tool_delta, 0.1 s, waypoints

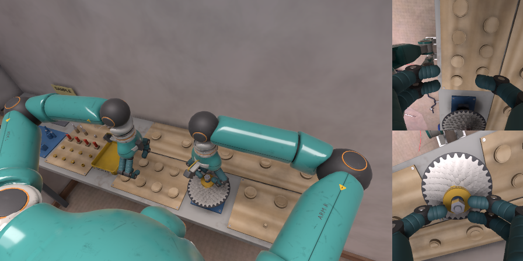R -27 626 362, -2 100 1, -79 -2 62, 26, tips 0 -22 130, 12 21 131, -12 21 131. L -245 609 413, -2 100 0, 37 1 93, 45, tips 0 32 130, 12 -30 131, -12 -31 131. Base. Camera 749, -8 74 66, 99 10 0

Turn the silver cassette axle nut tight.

R500502500500500412501t500501500i500500500m500500500 L500500500500499500501t500501500i500499500m500500500 B500500500
